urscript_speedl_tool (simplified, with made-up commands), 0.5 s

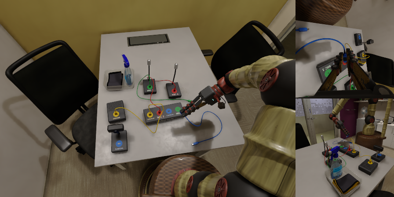R 202 679 330, -70 66 -29, -69 -72 3, 11. Base. Head 3 58. Camera 851, 0 85 53, 100 0 0

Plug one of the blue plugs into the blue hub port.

speedl(in_tool([-0.062, 0.029, 0.019, -0.40, 0.13, 1.07]), a=5)
rq_move(255)
set_base([0.000, 0.000, 0.000])
set_head([0.00, 0.00])
